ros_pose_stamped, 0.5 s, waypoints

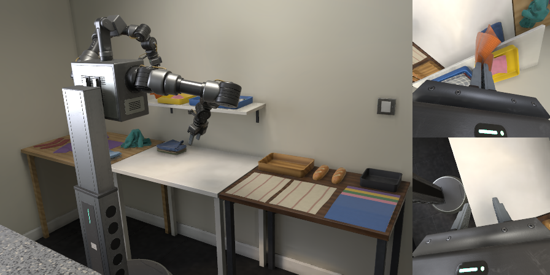R 359 -257 1061, 16 50 -85, 98 -3 18, 50. L 543 176 1363, 26 0 -97, 54 83 14, 4. Base. Camera -1066 -1552 1645, 73 62 -29, 63 -77 -6
right_pose: {position: {x: 0.3594, y: -0.2569, z: 1.0606}, orientation: {x: -0.673, y: -0.688, z: -0.244, w: 0.119}}
right_gripper: {position: 0.0498}
left_pose: {position: {x: 0.5433, y: 0.1756, z: 1.3632}, orientation: {x: 0.288, y: 0.949, z: 0.038, w: 0.125}}
left_gripper: {position: 0.0036}
base: {forward: 0.0000, left: 0.0000, turn_left: 0.000}

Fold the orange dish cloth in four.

right_pose: {position: {x: 0.3596, y: -0.2571, z: 1.0604}, orientation: {x: -0.673, y: -0.688, z: -0.244, w: 0.119}}
left_pose: {position: {x: 0.5889, y: 0.1919, z: 1.3824}, orientation: {x: 0.399, y: 0.904, z: 0.071, w: 0.137}}
left_gripper: {position: 0.0061}
